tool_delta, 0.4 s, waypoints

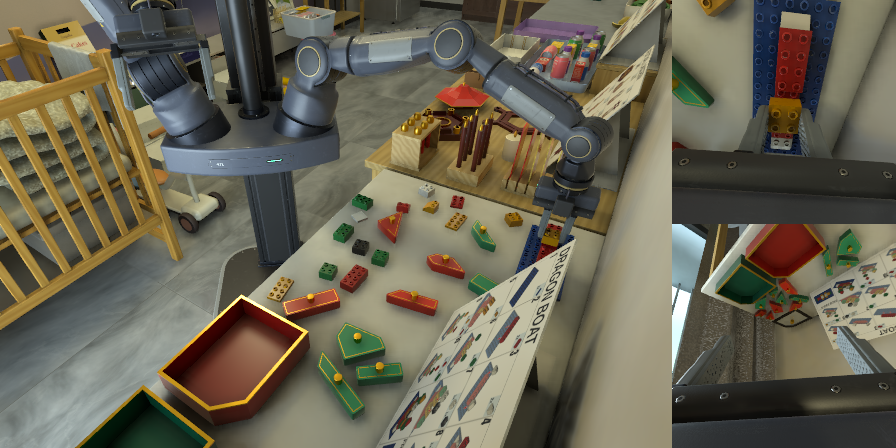R -262 255 641, 17 77 -61, 96 0 27, 110. L 440 613 708, 0 100 0, 88 0 -48, 30. Base. Camera 692, -2 63 78, 100 3 0

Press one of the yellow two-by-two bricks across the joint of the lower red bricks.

R500500500 L503504505499500501470 B500500500
